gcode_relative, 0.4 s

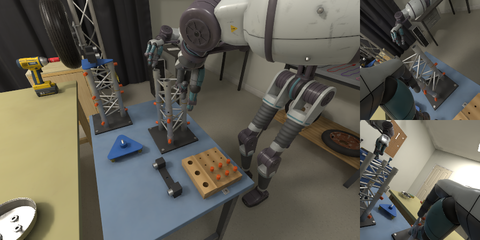R 599 -443 973, 41 41 -82, 58 58 58, 12, tips 21 36 154, 23 81 155, 9 55 93. L 612 104 1021, 11 2 -99, 10 99 3, 31, tips 21 -23 153, 22 -95 155, 8 -54 93. Base. Camera 797 528 1283, -29 -75 -60, -93 36 -1

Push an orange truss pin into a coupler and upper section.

T1 G91 G1 X0.0 Y0.0 Z0.0 A0.0 B0.0 C0.0 S11.1
T2 G91 G1 X-11.4 Y20.0 Z-48.7 A1.6 B-7.2 C10.1 S12.7
T2 M100 (thumb) -0.1 -9.1 0.0
T2 M100 (index) 1.3 8.1 0.1
